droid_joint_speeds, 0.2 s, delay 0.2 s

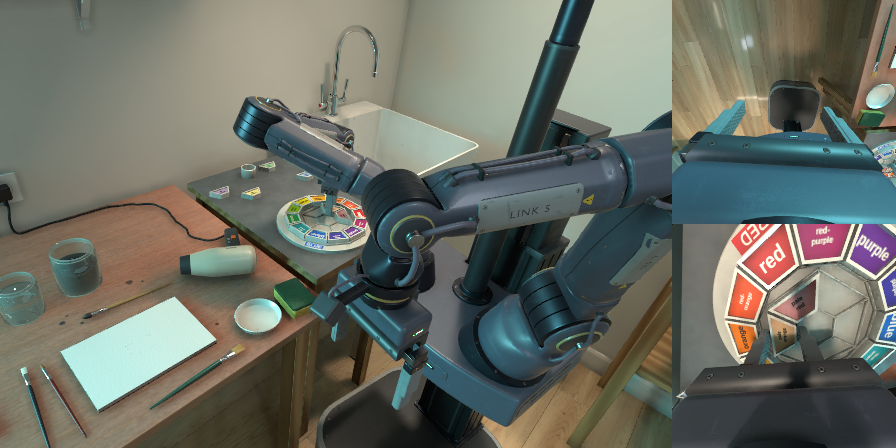R joints 40 55 -94 122 78 69 65, -9 -507 34, 0 0 -100, 78 63 0, 41. L joints -26 18 -3 92 -18 78 27, 427 126 278, 0 0 -100, 0 -100 0, 110. Torso joints 457. Base. Camera 715 363 720, -55 -63 -55, -79 60 10

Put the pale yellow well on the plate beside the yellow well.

[-0.03, -0.04, -0.07, 0.00, -0.07, 0.02, 0.02, 0.62, 0.00, 0.00, 0.00, 0.00, 0.00, 0.00, 0.00, 0.00, 0.000, 0.000, 0.000, 0.00]
